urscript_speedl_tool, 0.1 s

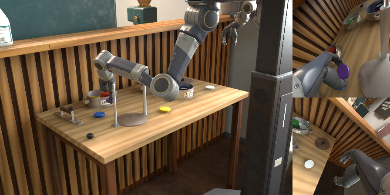R 464 324 1751, 0 100 0, -56 0 83, 53, tips 15 13 124, 24 81 125, 6 81 125, -10 40 66, -22 39 59. L -174 494 1356, 0 100 -1, 4 -1 -100, 47, tips 15 -14 124, 24 -77 125, 6 -77 126, -10 -42 56, -22 -40 52. Base. Camera 579, -1 34 94, 100 2 0

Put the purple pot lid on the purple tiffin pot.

speedl(in_tool([0.000, 0.000, 0.000, 0.00, 0.00, 0.00]), a=5) # right
rq_move(115) # right
set_thumb([0.000, 0.000, 0.000]) # right
set_index([0.000, 0.000, 0.000]) # right
set_middle([0.000, 0.000, 0.000]) # right
set_ring([0.000, 0.000, 0.000]) # right
set_little([0.000, 0.000, 0.000]) # right
speedl(in_tool([0.134, -0.234, 0.003, -0.04, 0.02, -0.42]), a=5) # left
rq_move(167) # left
set_thumb([0.000, 0.000, 0.000]) # left
set_index([0.000, 0.000, 0.000]) # left
set_middle([0.000, 0.000, 0.000]) # left
set_ring([0.004, -0.017, -0.003]) # left
set_little([-0.005, -0.013, -0.013]) # left
set_base([0.000, 0.000, 0.00])
